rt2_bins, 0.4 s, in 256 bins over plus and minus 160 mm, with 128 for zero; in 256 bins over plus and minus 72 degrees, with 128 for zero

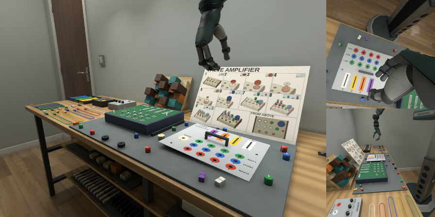R 450 462 282, 48 36 -80, -64 -49 -60, 31, tips 15 24 124, 21 70 126, 4 70 126. Base. Camera 411 -83 266, -24 94 -23, 97 24 -1

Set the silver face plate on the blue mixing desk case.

0 128 128 124 128 128 128 172 128 128 128 128 128 128 128 128 128 128 128 128
